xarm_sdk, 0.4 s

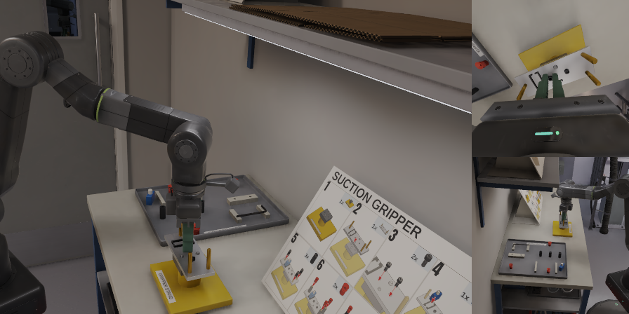R 336 -469 99, 0 0 -100, -65 -76 0, 8. Base. Camera -212 -1095 644, 68 63 -38, 69 -72 6
arm.set_servo_cartesian([336.5, -469.4, 98.9, -179.9, 0.0, -40.8])
arm.set_gripper_position(64)
base.move(0.0, 0.0, 0.0)

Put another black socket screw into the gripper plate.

arm.set_servo_cartesian([336.0, -470.1, 101.1, -179.9, 0.1, -40.8])
arm.set_gripper_position(180)
base.move(-0.1, -0.2, 0.0)
